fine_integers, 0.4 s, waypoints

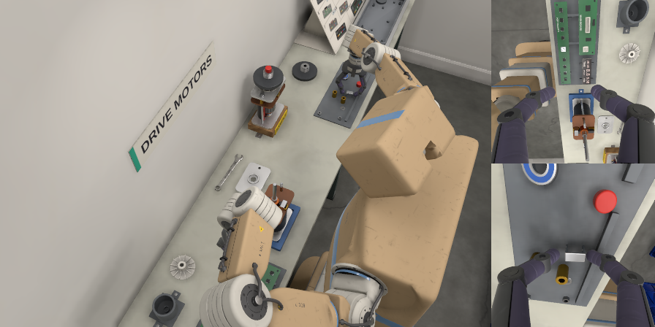R 295 -681 29, -1 14 -99, -99 -16 -1, 34, tips 0 -26 146, 0 25 147. L 296 217 317, 0 0 -100, 100 1 0, 46, tips 0 31 146, 0 -31 146. Base. Camera 59 588 1388, 28 -49 -83, -89 -45 -4
29524,-68081,2862,-23121,19751,1546,3397,0,-2564,14629,0,2493,14651,29576,21652,31674,22083,22343,-10,4598,0,3147,14566,0,-3111,14642,0,0,0

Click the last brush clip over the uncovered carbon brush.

29523,-68094,2860,-23136,19795,1671,820,0,-1640,14632,0,1812,14656,29560,21658,31678,22056,22304,-108,4610,0,3143,14564,0,-3119,14635,-18,33,1
